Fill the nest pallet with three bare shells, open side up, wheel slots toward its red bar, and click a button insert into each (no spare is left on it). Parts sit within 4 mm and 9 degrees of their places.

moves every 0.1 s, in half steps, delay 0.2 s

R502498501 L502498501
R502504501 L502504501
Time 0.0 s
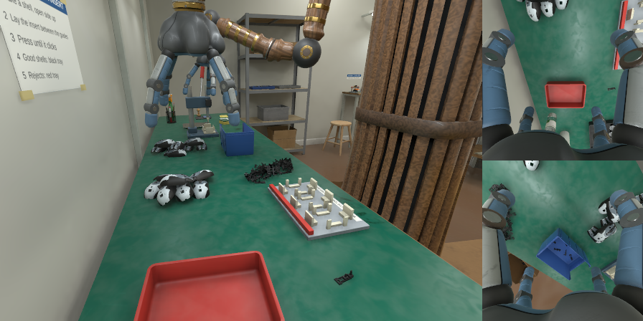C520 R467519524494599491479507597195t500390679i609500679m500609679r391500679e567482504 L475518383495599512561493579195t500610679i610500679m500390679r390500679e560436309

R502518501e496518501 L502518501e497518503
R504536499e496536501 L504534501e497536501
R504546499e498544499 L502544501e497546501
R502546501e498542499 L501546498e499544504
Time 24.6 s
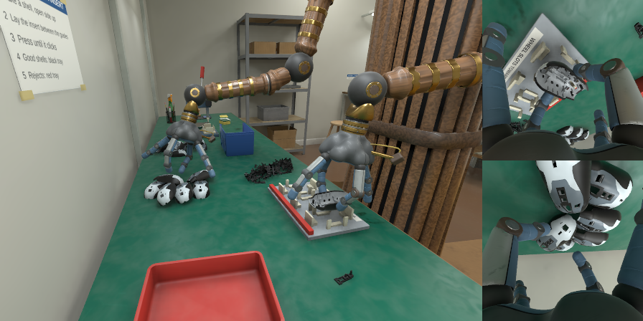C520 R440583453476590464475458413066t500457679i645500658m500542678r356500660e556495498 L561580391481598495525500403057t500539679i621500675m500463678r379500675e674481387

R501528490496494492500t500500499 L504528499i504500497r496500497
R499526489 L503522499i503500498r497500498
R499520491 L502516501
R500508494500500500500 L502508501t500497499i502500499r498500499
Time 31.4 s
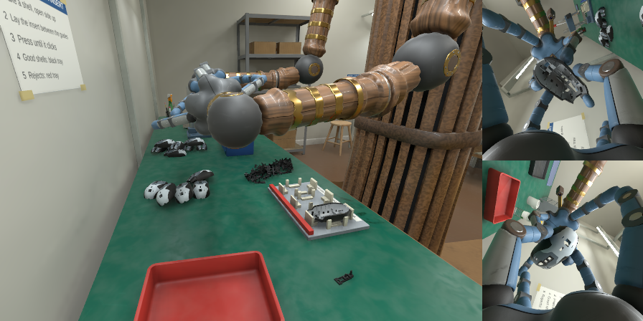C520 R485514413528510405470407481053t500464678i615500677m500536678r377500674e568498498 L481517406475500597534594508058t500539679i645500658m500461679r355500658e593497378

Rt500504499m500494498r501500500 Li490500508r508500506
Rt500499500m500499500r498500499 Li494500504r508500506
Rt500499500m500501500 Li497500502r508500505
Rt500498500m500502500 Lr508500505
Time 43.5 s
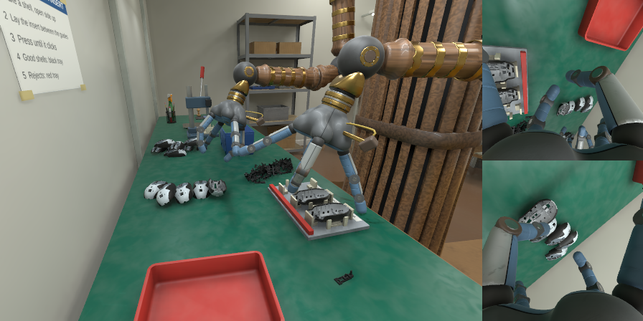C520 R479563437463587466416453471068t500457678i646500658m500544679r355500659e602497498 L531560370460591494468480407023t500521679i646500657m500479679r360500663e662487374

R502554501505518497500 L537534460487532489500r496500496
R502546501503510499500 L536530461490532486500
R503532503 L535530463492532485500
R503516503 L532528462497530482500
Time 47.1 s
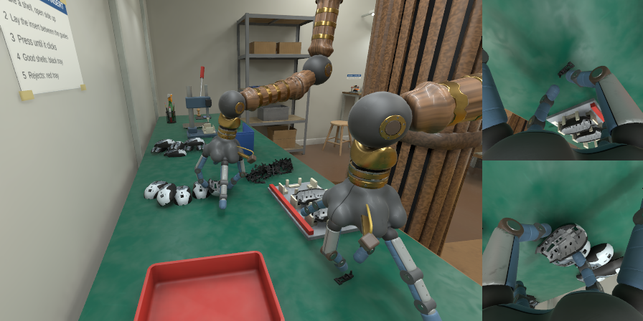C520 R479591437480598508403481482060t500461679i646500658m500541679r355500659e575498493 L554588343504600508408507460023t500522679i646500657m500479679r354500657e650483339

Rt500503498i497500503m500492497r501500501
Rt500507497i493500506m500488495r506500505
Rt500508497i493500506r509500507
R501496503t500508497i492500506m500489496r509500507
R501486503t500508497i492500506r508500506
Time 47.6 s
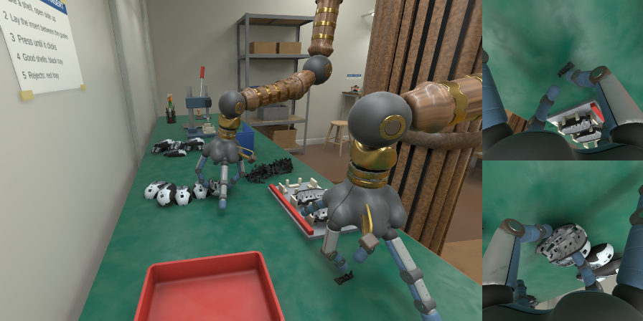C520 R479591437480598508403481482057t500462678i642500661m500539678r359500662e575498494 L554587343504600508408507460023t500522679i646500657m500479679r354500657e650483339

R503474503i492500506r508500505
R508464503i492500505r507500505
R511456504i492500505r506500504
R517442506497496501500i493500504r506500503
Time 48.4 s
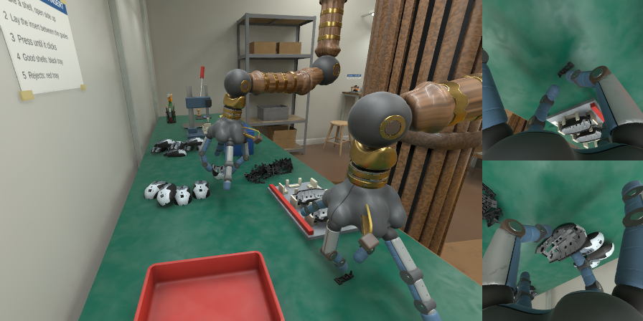C520 R484574438477597504405479477056t500462678i623500674m500539678r374500673e583499495 L554587343504600508408507460023t500522679i646500657m500479679r354500657e650483339

R543488504489468515500
R544490502489468513500r501500500e580486512
R546492503490468511500r505500503
R548492501492466510500r507500503
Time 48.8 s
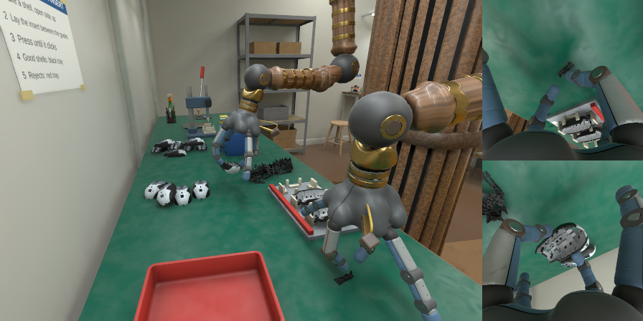C520 R493570437469594489415467458056t500462678i616500677m500539678r373500672e602497498 L554587343504600508408507460023t500522679i646500657m500479679r354500657e650483339

R552494503494466511500
R554496503499466510500r504500502
R554496503501466509500r504500502
R554496501502464507500
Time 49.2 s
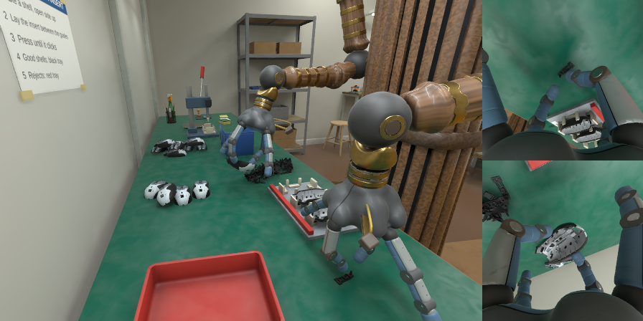C520 R504569437466591476432459440056t500462678i616500677m500539678r380500675e617494502 L554587343504600508408507460023t500522679i646500657m500479679r354500657e650483339

R556498502504464508500
R556500502508466507500
R558500503511466506500
R556500502511466504500
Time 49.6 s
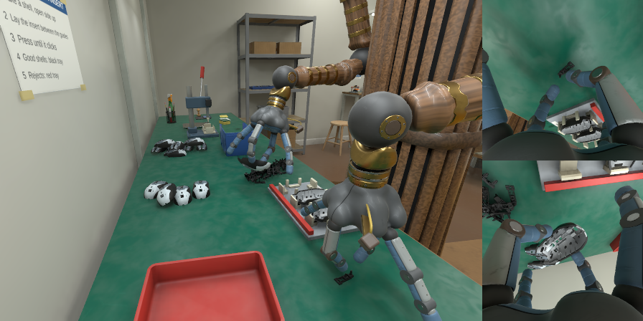C520 R516568437468590470454457422056t500462678i616500677m500539678r384500677e626490510 L554587343504600508408507460023t500522679i646500657m500479679r354500657e650483339

R554500501512468502500
R554500501515468501500
R552500501517468499500
R551500500518470496500
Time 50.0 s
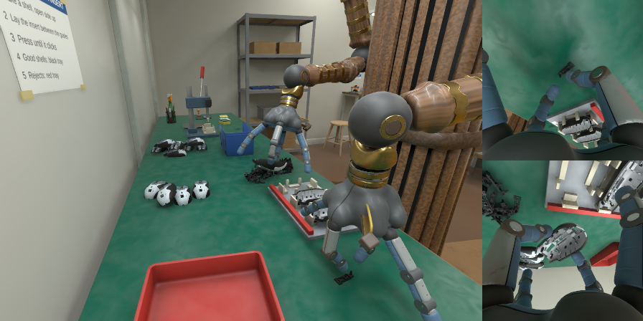C520 R528568436473592471477465409056t500462678i616500677m500539678r384500677e630488517 L554587343504600508408507460023t500522679i646500657m500479679r354500657e650483339

R548502501520470496500
R546502501521470494500
R545502498523472495500
R542502499523474495500
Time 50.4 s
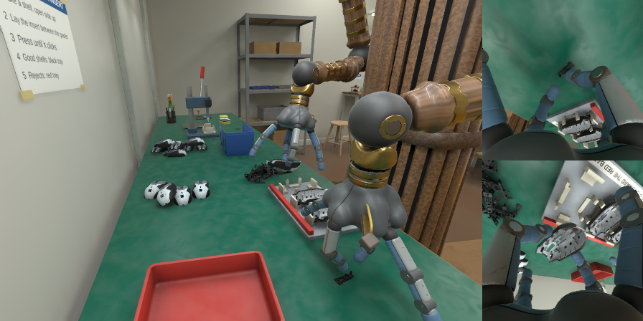C520 R540569436481596479499479402056t500462678i616500677m500539678r384500677e629487521 L554587343504600508408507460023t500522679i646500657m500479679r354500657e650483339

R542506499523474493500
R536524499519478494500
R527540501514484496500e485508489
R514542503507492498500
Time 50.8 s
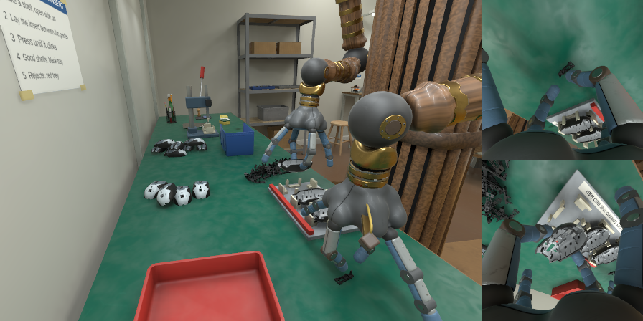C520 R549570436488599493519495402056t500462678i616500677m500539678r384500677e623489522 L554587343504600508408507460023t500522679i646500657m500479679r354500657e650483339

R506534502503498499500
R504518501
hold
hold
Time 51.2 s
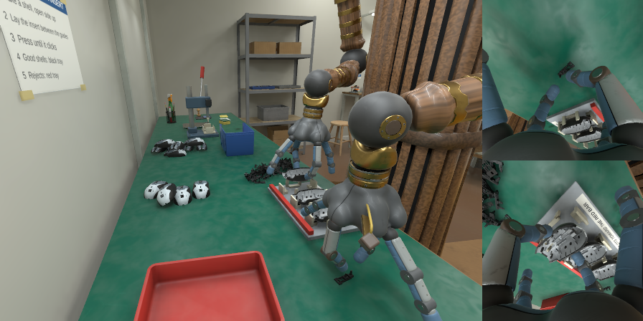C520 R552579436490599498524500403056t500462678i616500677m500539678r384500677e621491520 L554587343504600508408507460023t500522679i646500657m500479679r354500657e650483339

hold
R499514504
R496528505498498499500
R498530506
R499526504
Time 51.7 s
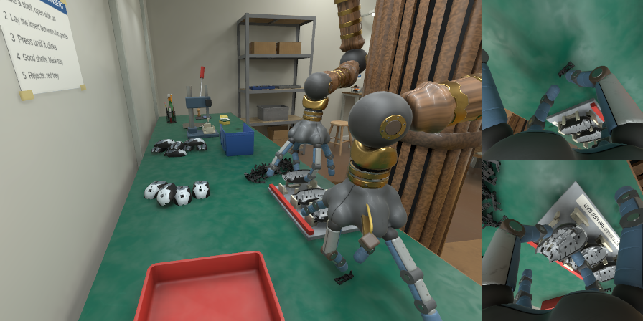C520 R552581436490599498524500403056t500462678i616500677m500539678r384500677e620491520 L554587343504600508408507460023t500522679i646500657m500479679r354500657e650483339

R499522502499500502500
R499516502t500506498m500492498
Rt500502499m500497499
R501500503t500499500m500501500
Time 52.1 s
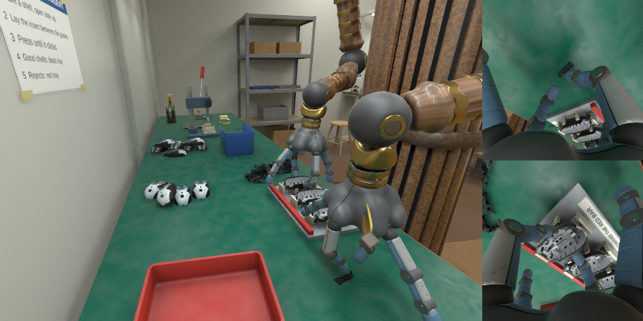C520 R551587436490599497525500403056t500462678i616500677m500539678r384500677e620491519 L554587343504600508408507460023t500522679i646500657m500479679r354500657e650483339

R501500503t500498500
Rt500498500m500501500
Rt500498500m500502500
hold
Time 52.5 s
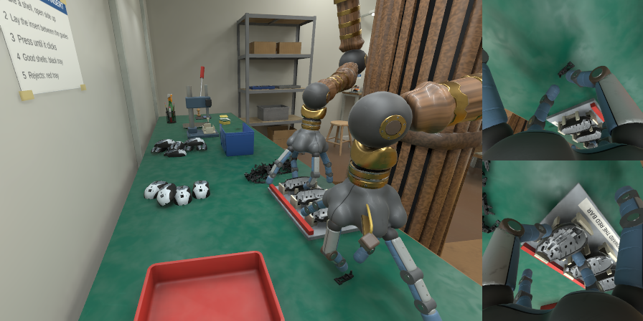C520 R551587436489599497525500403060t500460679i616500677m500540679r384500677e619491519 L554587343504600508408507460023t500522679i646500657m500479679r354500657e650483339

hold
R501496503
R501486503t500499500i505500497r495500497
R501474503t500497500i517500491m500502500r483500491
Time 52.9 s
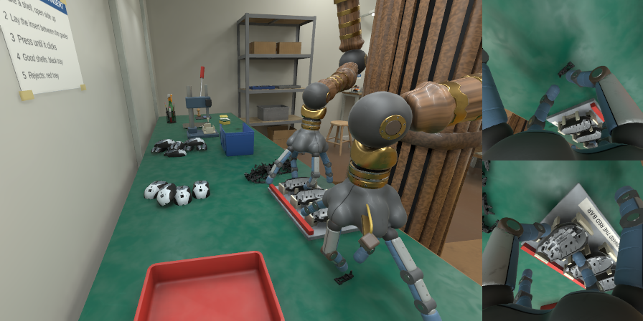C520 R551587436489599497525499403064t500459679i616500677m500542679r384500677e619491519 L554587343504600508408507460023t500522679i646500657m500479679r354500657e650483339

R501462503t500496500i520500489m500503500r483500490
R501454504t500503500i524500483m500497500r476500484
R497448509496508501500t500510500m500491500
R495448515489516501500t500511500m500488500
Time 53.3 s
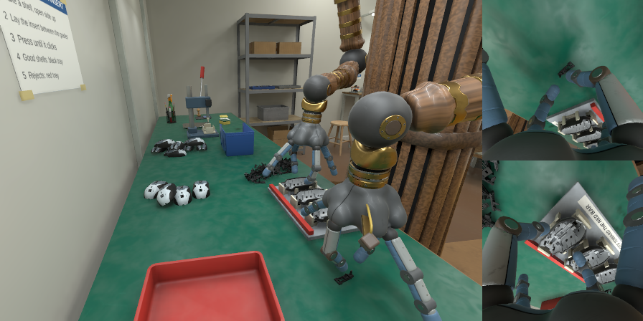C520 R551581437489599497525499403069t500456679i634500667m500544679r368500668e620491520 L554587343504600508408507460023t500522679i646500657m500479679r354500657e650483339

R492464523482522503500t500512500m500488500
R491482528480526504500t500512500m500488500
R489490532478528503500t500506500m500494500
R488492530478528503500t500503498i503500497m500493497r500500499
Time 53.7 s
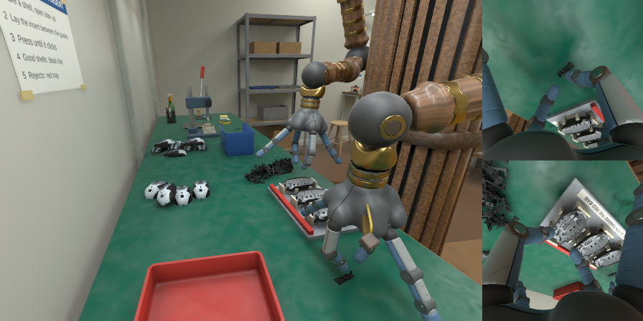C520 R550572440487598488512490401042t500470679i642500661m500531679r355500659e627488523 L554587343504600508408507460023t500522679i646500657m500479679r354500657e650483339

R485492531478528503500t500502500i504500496m500497500r499500499
R487492532480530504500t500501500m500499500
R487490532482532504500t500503499i503500497m500496498r498500498
R489492532482532503500t500501500i505500495m500498500r497500497
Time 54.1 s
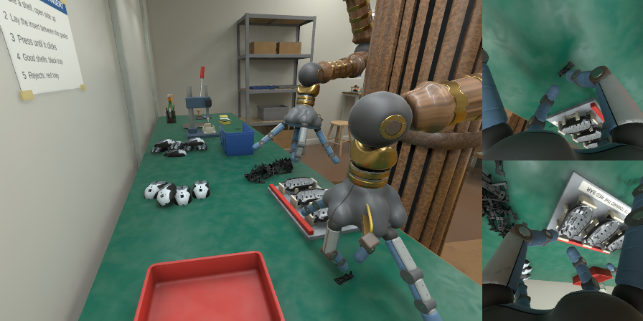C520 R547570446481595476491474404029t500476678i641500662m500525678r358500661e637482527 L554587343504600508408507460023t500522679i646500657m500479679r354500657e650483339

R489492534485532499500i505500495m500499500e540476486
R487492534487534500500t500502499i504500497m500496498r498500498
R485490531488534498500t500500501i506500495m500500501r496500496
R485490533491534497500t500501500m500499500r496500496
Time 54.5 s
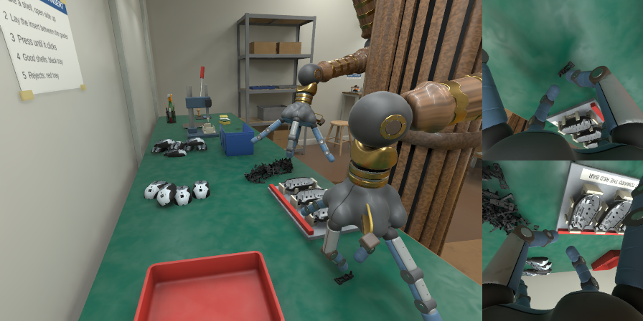C520 R544567453474592470468463413026t500477678i640500663m500523678r358500661e647476526 L554587343504600508408507460023t500522679i646500657m500479679r354500657e650483339

R483490532491534497500t500503499i500500499m500496499r498500498
R485492533493534496500t500501501i501500499m500500501r495500496
R487492534494534494500t500501500i500500499m500499500
R485490533493534496500t500499501i502500498m500502501
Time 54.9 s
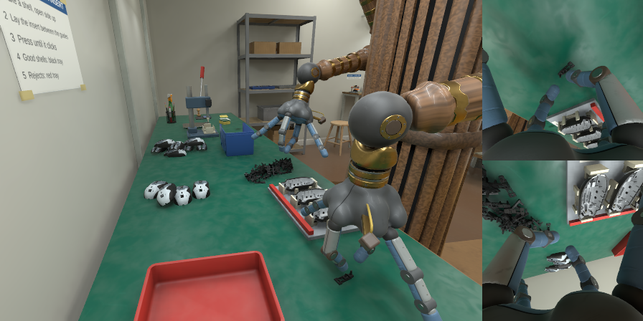C520 R540565460468590471446457428021t500479678i644500660m500520677r360500663e653472521 L554587343504600508408507460023t500522679i646500657m500479679r354500657e650483339

R483490532493536496500m500501501r496500496
R484490535493536496500
R484490535492534497500r497500497e511494474
R485490533492534497500r496500496e504498493
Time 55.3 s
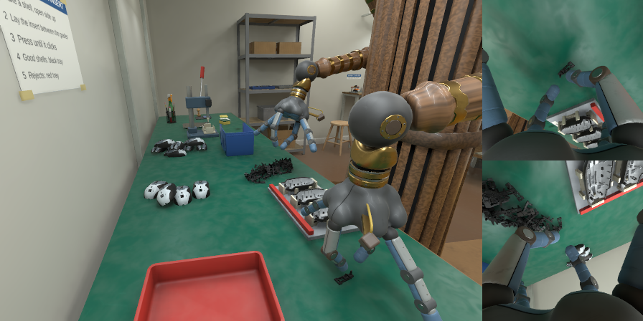C520 R536563467464590475426457448023t500479679i645500658m500521679r356500660e657471512 L554587343504600508408507460023t500522679i646500657m500479679r354500657e650483339

R485490533492534497500e501500503
R485492533492534497500e501500504
R485492533492534497500r497500497e499498502
R485490533492534497500e500500500
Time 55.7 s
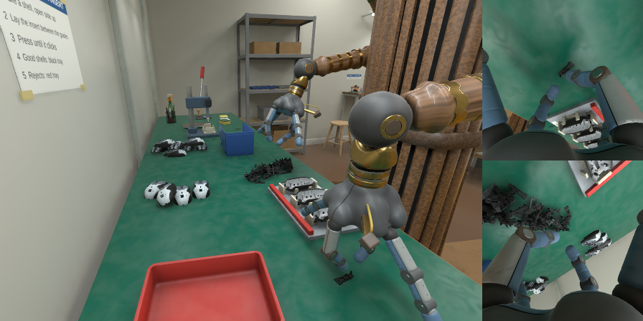C520 R533561474460590480415456472023t500479679i646500657m500522679r357500660e659470509 L554587343504600508408507460023t500522679i646500657m500479679r354500657e650483339

R486490529494530498500e501500492
R488492523494524500500r497500497e501500492
R492496518496518501500e500500494
R496498513498512499500
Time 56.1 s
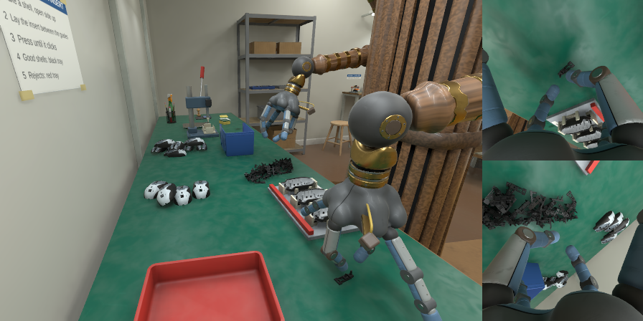C520 R530559481458589485410457496023t500479679i646500657m500522679r358500661e659470509 L554587343504600508408507460023t500522679i646500657m500479679r354500657e650483339

R497498508498506499500r497500497
hold
Rr497500497
Rr497500497
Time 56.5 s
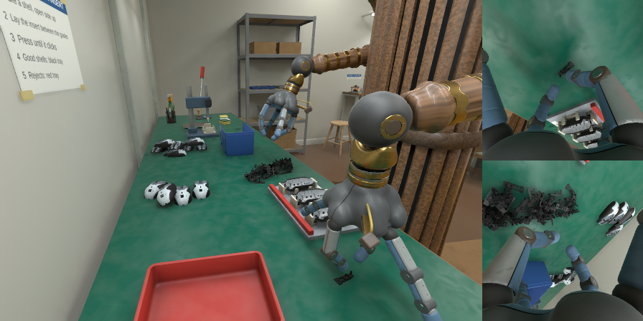C520 R529558483457589486410457504023t500479679i646500657m500522679r359500662e659470507 L554587343504600508408507460023t500522679i646500657m500479679r354500657e650483339

Rr497500497
Rr497500497
R499500502r497500497
hold
R499502502r495500496
Rr494500495
R499500502
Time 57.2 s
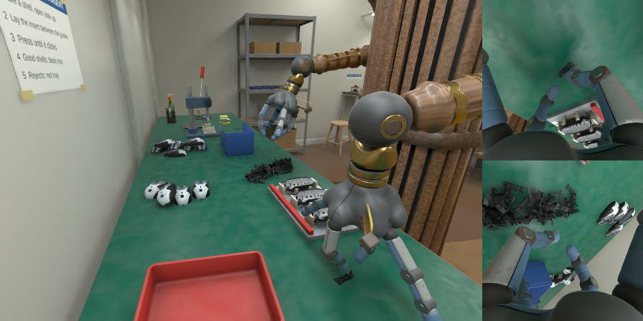C520 R529558483457589486410457504023t500479679i646500657m500522679r363500665e659470507 L554587343504600508408507460023t500522679i646500657m500479679r354500657e650483339

Rr495500496
Rr495500496 L501506503
Rr495500496 L503520503
Rr497500497 L503526503501500503500
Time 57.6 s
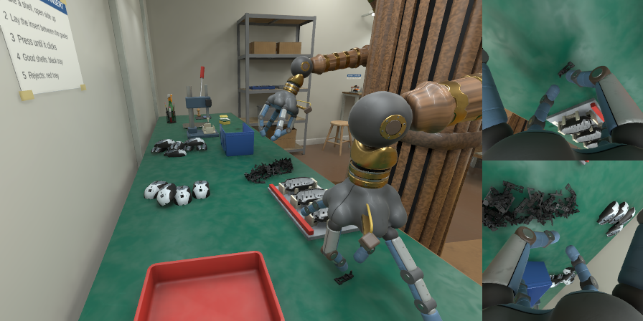C520 R529559483457589486410457504023t500479679i646500657m500522679r358500661e659470507 L554588343504600508408507460023t500522679i646500657m500479679r354500657e650483339

L503524503e497496491
L503520503e494494481
L501516503e490494480
L499510502e492496487
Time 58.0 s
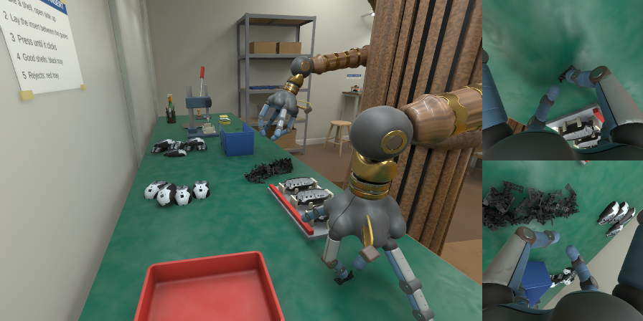C520 R529559483457589486410457504023t500479679i646500657m500522679r355500658e659470507 L555593343503600509408506460023t500522679i646500657m500479679r354500657e649483338

hold
hold
Lt500499501m500503500
Lt500497501m500505500
Lt500496501m500505500
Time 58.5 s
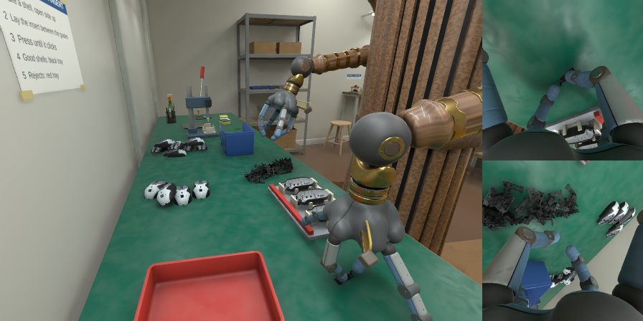C520 R529559483457589486410457504023t500479679i646500657m500522679r354500658e659470507 L555595343503600508408506460022t500520678i646500657m500479679r354500657e648482335

Lt500498500m500502499
L503502503t500500499i498500502m500503498r502500502
Li496500504r504500504
Lt500498499i495500504r505500504
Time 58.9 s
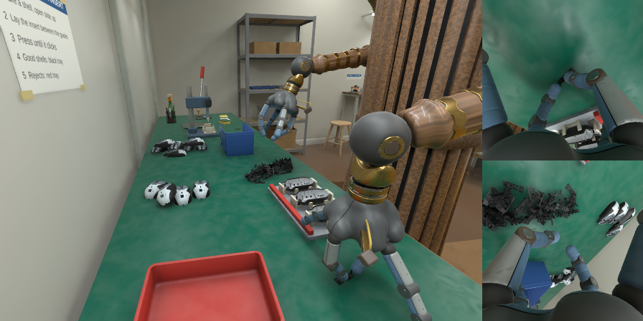C520 R529559483457589486410457504023t500479679i646500657m500522679r354500658e659470507 L555595343503600508408506460016t500517679i646500657m500482680r354500657e648482335

Li495500504
hold
Lt500499500r501500501
Lm500503499
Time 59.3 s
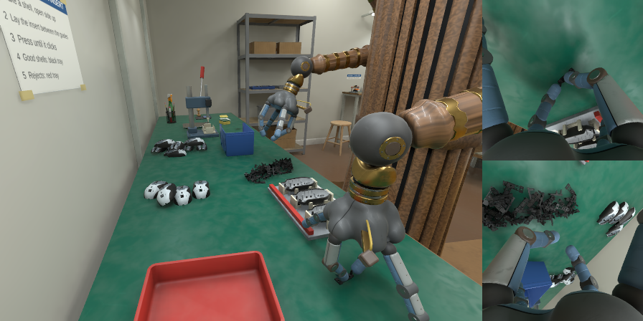C520 R529559483457589486410457504023t500479679i646500657m500522679r354500658e659470507 L555595343503600508408506460015t500517678i641500662m500482679r359500662e648482335

L501500503
L501498503
L499496502
L499490502
L501480504
L501470503
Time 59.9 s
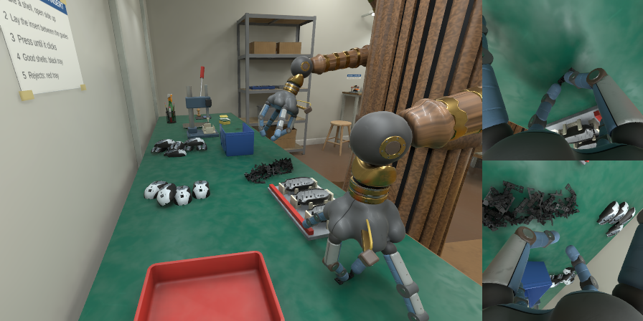C520 R529559483457589486410457504023t500479679i646500657m500522679r354500658e659470507 L555594343503600508408506460015t500518679i640500663m500483679r360500663e648482335

L499466502
L499468502
L499474502
L500486500
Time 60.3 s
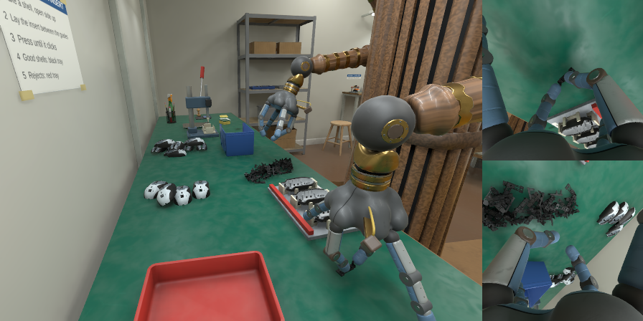C520 R529559483457589486410457504023t500479679i646500657m500522679r354500658e659470507 L555588344503600508408506460015t500518679i640500663m500483679r360500663e650481334

hold
L501498503
hold
hold
R501502504503494499500 L501496504499494502500
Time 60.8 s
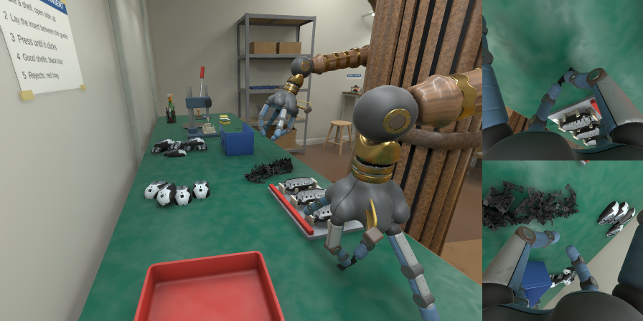C520 R529559483457589486410457504023t500479679i646500657m500522679r354500658e659470507 L555585344503600509408506460015t500518679i640500663m500483679r360500663e651480333

R501502504506488496500 L501492509498486506500
R498504506507480492500 L502488513497480509500
R498504506509474491500 L503486518497474514500
R499506508509472491500 L504484518497470516500
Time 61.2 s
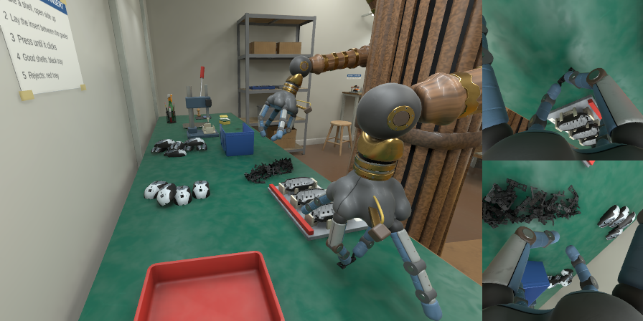C520 R529559483460590486409459496023t500479679i646500657m500522679r354500658e657471509 L555584345499600508411503454015t500518679i640500663m500483679r360500663e653480335

R499506508510470489500 L504482520497468516500
R497506508513468487500 L501482522499468516500
R498506506513466487500 L502484520499468516500
R498508506513468487500 L504484520497468516500
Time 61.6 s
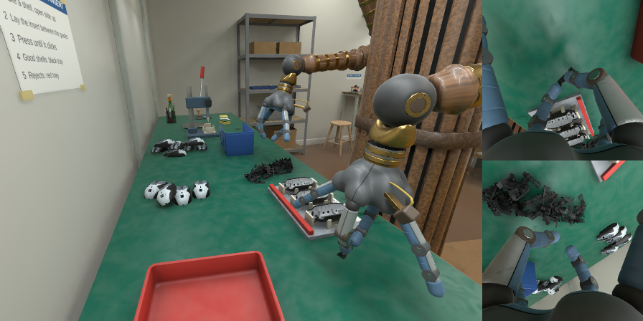C520 R529560484470594485410467473023t500479679i646500657m500521679r354500658e650475517 L555581348486599504425492435015t500518679i640500663m500483679r360500663e662479341

R498508506513468487500 L501482522497468516500
R497506508512468489500 L501484522499468516500
R498506506510468489500 L504486520499466515500
R500508506510468489500 L504486520500466513500
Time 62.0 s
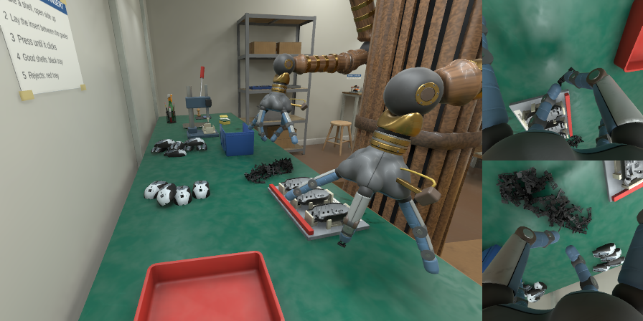C520 R529562486482598489417479448023t500479679i646500657m500521679r354500658e641480523 L555577352474597497445483418015t500518679i640500663m500483679r360500663e671477351

R499508504511466491500 L501488522503466511500
R500508506511466491500 L501490522504466512500e519500563
R498506506509466492500 L502490520507466511500e516500565
R498506506506466494500 L502492520508466509500
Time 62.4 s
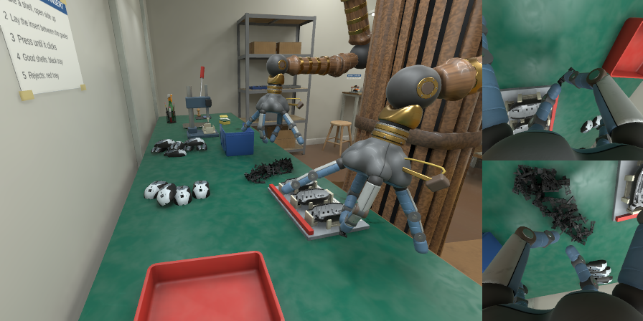C520 R529564487492599493433490427023t500479679i646500657m500521679r354500658e632484528 L556574357466594490470480407015t500518679i640500663m500483679r360500663e678477363

R501506504506466494500 L501494522510466508500
R500508506508466496500 L501496522512466508500
R500508506505464497500 L502496520513468506500
R500506506503464497500 L502498520515468505500
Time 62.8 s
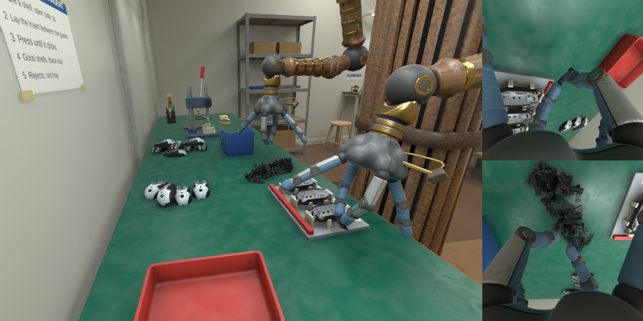C520 R529565488498600498454497411023t500479679i646500657m500521679r354500658e626486531 L556572361463592487498485401015t500518679i640500663m500483679r360500663e681477377

R500506506503464499500 L502498520515468505500
R501506504502464501500 L502500520517468506500
R502506507502464501500 L503500518517468506500
R502506507500464500500 L502500520517470506500
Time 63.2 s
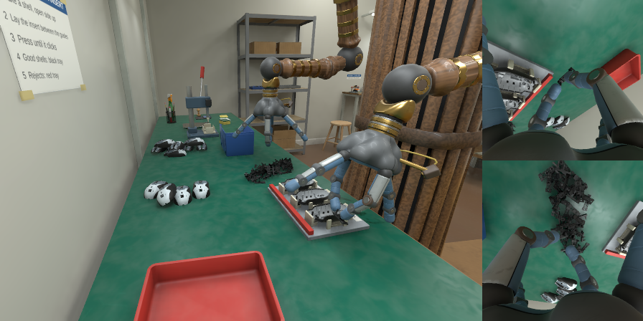C520 R529567490500600500481500402023t500479679i646500657m500521679r354500658e622486535 L556572366462592488523497403015t500518679i640500663m500483679r360500663e681476387

R501508504500466500500 L503500518518470504500
R501508504500466500500 L503500518518468504500e492496548
R500506506500464500500 L500500519518468504500
R500506506500464500500 L500502519516468501500
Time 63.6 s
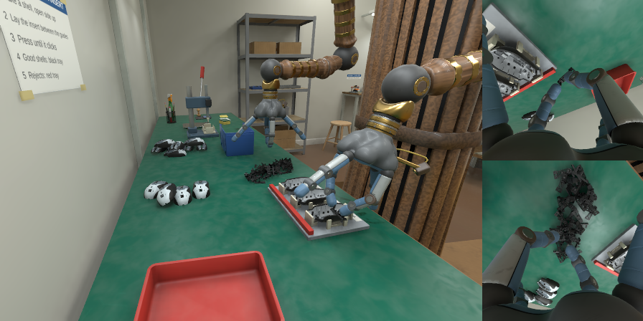C520 R529569491500600500509500400023t500479679i646500657m500521679r354500658e619485541 L557572370461592491546511412015t500518679i640500663m500483679r360500663e681476396

R503506505499464497500 L502502520515468501500
R502506507499464497500 L502502520515468499500e487500538
R500506506499464497500 L503502518516466497500e490502518
R499506504497466495500 L501504517514466496500e492504506
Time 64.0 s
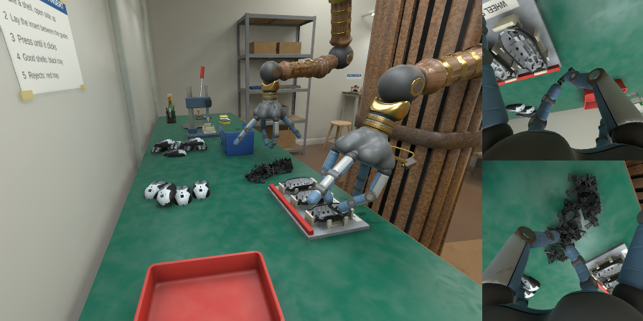C520 R530570492501600500536499407023t500479679i646500657m500521679r354500658e616484546 L557572374462592493566521428015t500518679i640500663m500483679r360500663e678475407

R499506504496466492500 L501504517513468494500e492508493
R501508504494466492500 L500504519513468492500e492512480
R501508504493466489500 L499504516513466492500e485514487
R500506506494468487500 L499506516512468489500e481516487
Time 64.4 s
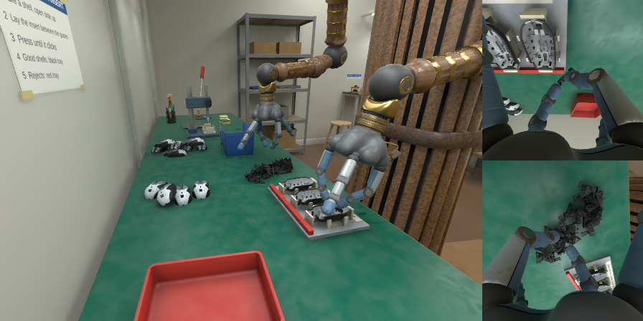C520 R530572494506600498560495420023t500479679i646500657m500521679r354500658e611483551 L557573379468594493583525451015t500518679i640500663m500483679r360500663e676476409

R498506506494468485500 L501506517513468487500e477516494
R499508504493470483500 L501506517513468487500e472518501
R499508504491470482500 L499508516511468485500e472520491
R499506504492470480500 L499508516511468485500e468520494
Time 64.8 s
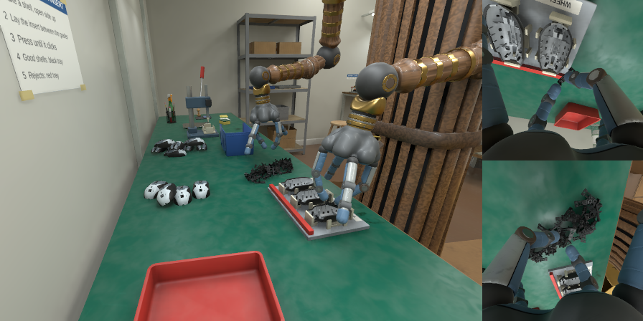C520 R530574495517598496577484439023t500479679i646500657m500521679r354500658e604483554 L558574383477597495595521476015t500518679i640500663m500483679r360500663e673479407

R499506504492472478500 L499506515511468485500e469518492
R497508503492472478500 L501508515511470485500e471520486
R499508504492472478500 L501508515511470487500e471518492
R499508502492472478500 L500510513510472489500e473516493
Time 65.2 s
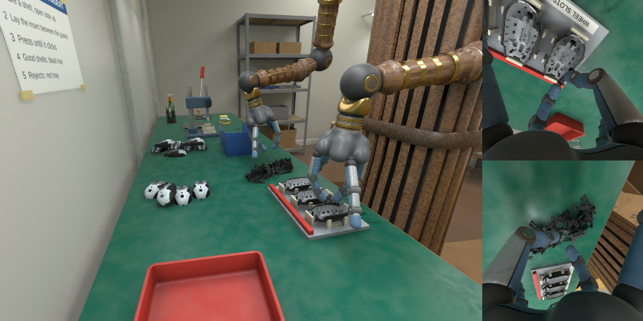C520 R530575496533594494585468459023t500479679i646500657m500521679r354500658e595485552 L558576387489599499599511502015t500518679i640500663m500483679r360500663e666483406

R499506504494474481500 L501512511509478491500e474512496
R499506502494474481500 L502522507507486492500
R501508503494472479500 L503526503504492495500
R501508503492472478500e441502487 L504518501
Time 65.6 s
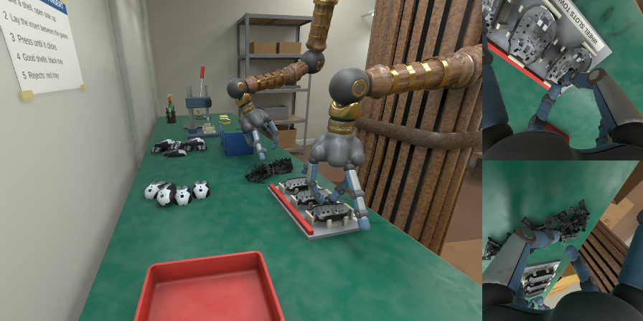C520 R530577497549587497585452480023t500479679i646500657m500521679r354500658e585488548 L558579390497600504598502522015t500518679i640500663m500483679r360500663e661486404

R501508503492472478500e432492503
R501514503493476483500e433490505
R501520503496480486500e439488505
R501526503497488491500e447488508
